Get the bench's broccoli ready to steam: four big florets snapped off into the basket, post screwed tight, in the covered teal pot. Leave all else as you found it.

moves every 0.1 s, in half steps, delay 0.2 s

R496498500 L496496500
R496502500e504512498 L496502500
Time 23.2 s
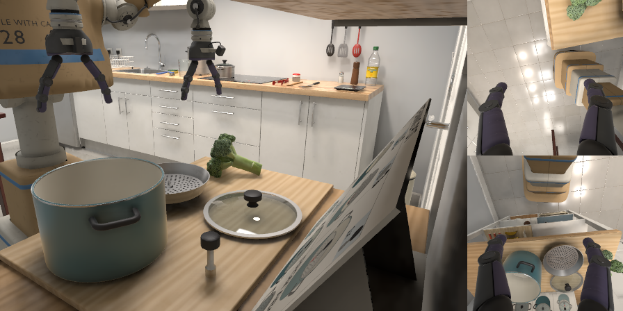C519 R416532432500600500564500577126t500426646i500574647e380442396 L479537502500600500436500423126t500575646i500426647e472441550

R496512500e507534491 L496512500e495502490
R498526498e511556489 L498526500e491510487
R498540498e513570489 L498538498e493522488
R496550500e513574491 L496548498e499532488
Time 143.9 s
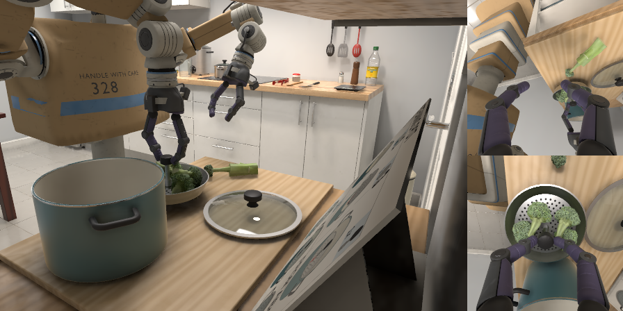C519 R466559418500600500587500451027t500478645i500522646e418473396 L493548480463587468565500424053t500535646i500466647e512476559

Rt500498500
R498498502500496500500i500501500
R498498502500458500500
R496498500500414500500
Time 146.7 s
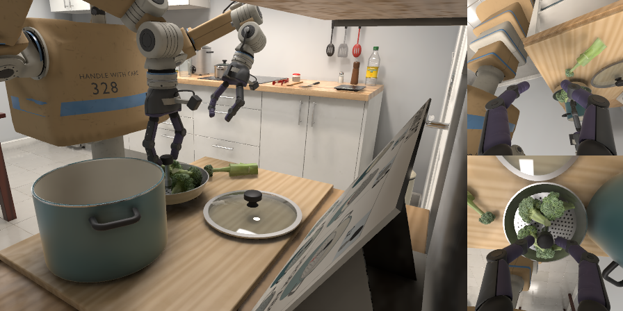C519 R466559418500600501471500404034t500474646i500525646e416464403 L493548480463587468565500424053t500535646i500466647e511476559

R496498500500388500500
R498498500500394498500
R498494500500434498500
R498492500500474500500
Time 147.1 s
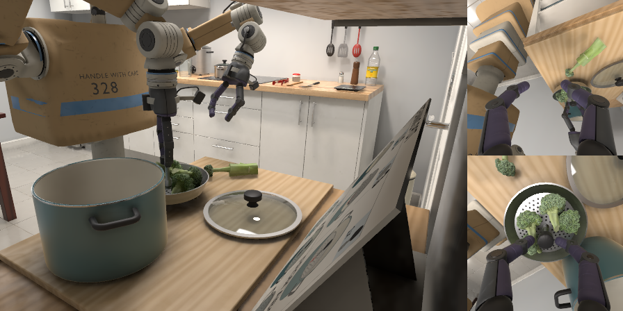C519 R466559418500600500549500413034t500474646i500525646e415463404 L493548480463587468565500424053t500535646i500466647e511476559

hold
hold
R496498500
hold
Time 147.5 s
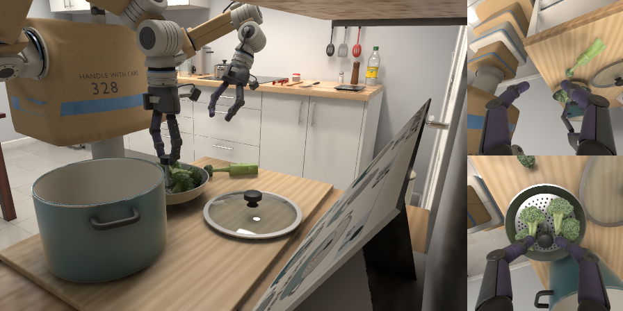C519 R466558418500600500559501419034t500474646i500525646e415462405 L493548480463587468565500424053t500535646i500466647e511476559

hold
R498498500
R500500500t500504500i500496500
Ri500495500
Rt500504500
Rt500504500i500495500
Rt500504500
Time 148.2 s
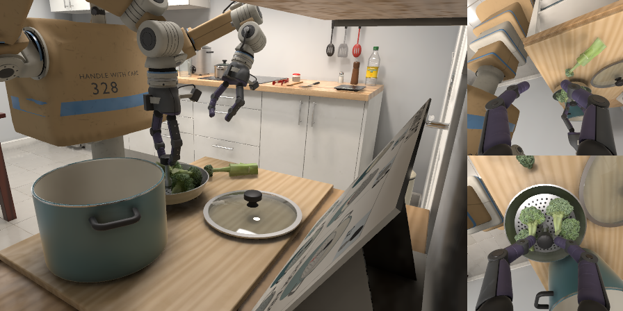C519 R466558418500600500559501419027t500478646i500521646e415462405 L493548480463587468565500424053t500535646i500466647e511476559

Rt500502499i500495498
Rt500508497i500486495
Rt500514494i500477490
Rt500516493i500475489
R496500502t500517493
R496502502500506500500t500516494
R496502500500542500500
R498502500500584500500i500475489
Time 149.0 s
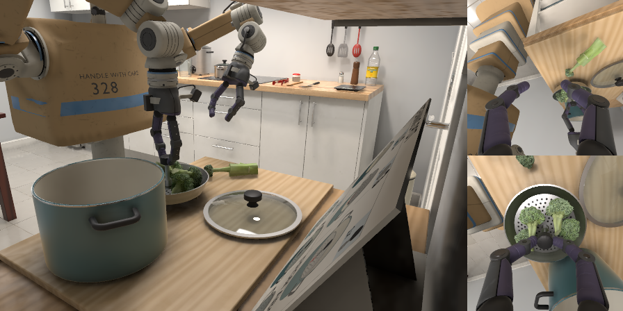C519 R466559418500600500558500419021t500481645i500519646e416463405 L493548480463587468565500424053t500535646i500466647e512476559

R498502500500606500500
R496502500500610500500
R496502500500612500500
R498500502500614500500
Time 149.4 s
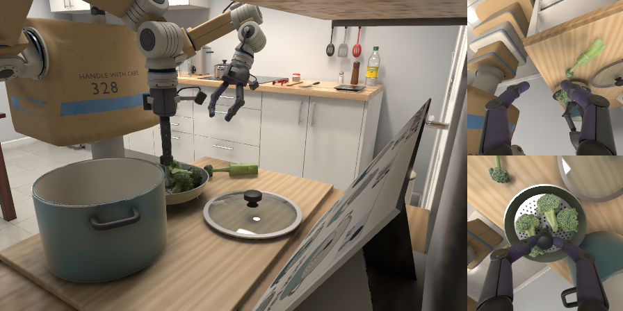C519 R466559418500600500501500400021t500481645i500518646e416466401 L493548480463587468565500424053t500535646i500466647e512476559

R498500502502614502500
R496502502502610500500
R496502500500610500500
R498500500500610502500
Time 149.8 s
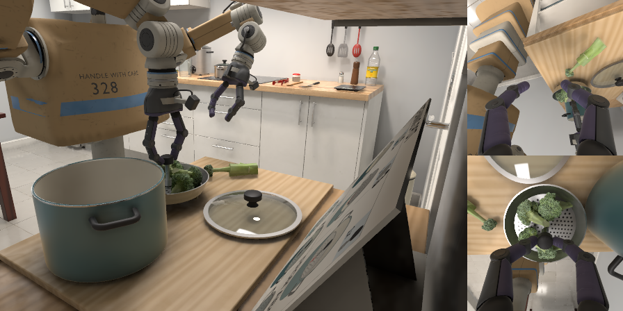C519 R466559418500600501419501441021t500481645i500518646e417470398 L493548480463587468565500424053t500535646i500466647e512476559

R498500500500612502500e508514497
R498502500500614500500e504502504
R498500500500610500500
R498500500500610502500e506504502
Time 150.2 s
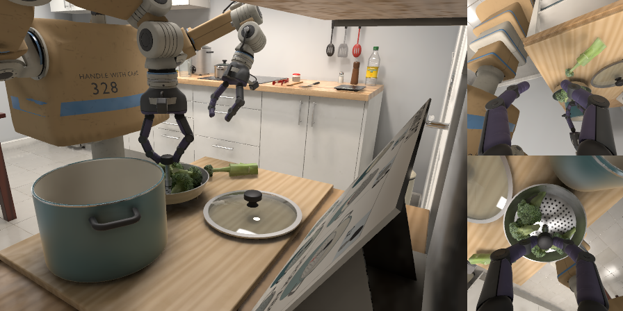C519 R466559418500600501401500510021t500481645i500518646e417472397 L493548480463587468565500424053t500535646i500466647e511476559

R498500500500612502500
R498500500500614500500e504500504
R498500500500610500500
R498500500500610500500e504502504
